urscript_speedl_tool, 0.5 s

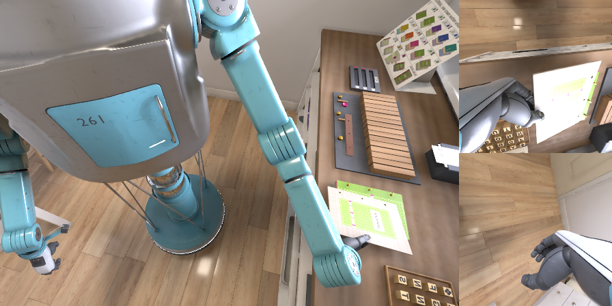R -632 845 117, -37 84 40, 8 46 -88, 40, tips 15 19 125, 21 74 125, 4 75 126. L 367 617 121, 90 17 40, 14 -98 10, 0, tips 15 -41 124, 22 -53 125, 5 -52 126. Base. Camera 1464, 0 84 55, 100 0 0

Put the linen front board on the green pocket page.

speedl(in_tool([0.000, 0.000, 0.000, 0.00, 0.00, 0.00]), a=5) # right
rq_move(147) # right
set_thumb([0.000, 0.000, 0.000]) # right
set_index([0.000, 0.000, 0.000]) # right
set_middle([0.000, 0.000, 0.000]) # right
speedl(in_tool([0.027, 0.041, 0.110, -0.06, -0.01, -0.13]), a=5) # left
rq_move(255) # left
set_thumb([0.000, 0.000, 0.000]) # left
set_index([0.000, 0.000, 0.000]) # left
set_middle([0.000, 0.000, 0.000]) # left
set_base([0.000, 0.000, 0.000])
